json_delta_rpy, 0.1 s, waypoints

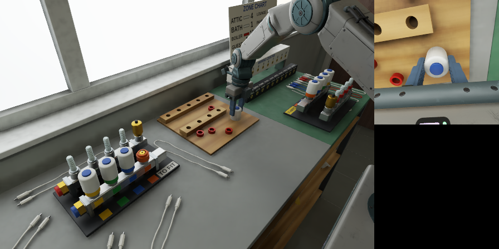R 635 -235 46, 0 1 -100, -9 -100 -1, 40. Base. Camera 189 502 571, 57 -58 -58, -71 -70 0

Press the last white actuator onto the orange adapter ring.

{"arm": {"position": {"x": 0.1, "y": 0.0, "z": 1.9}, "rotation": {"roll": -0.1, "pitch": 0.0, "yaw": 0.4}, "grip": 0.00}}
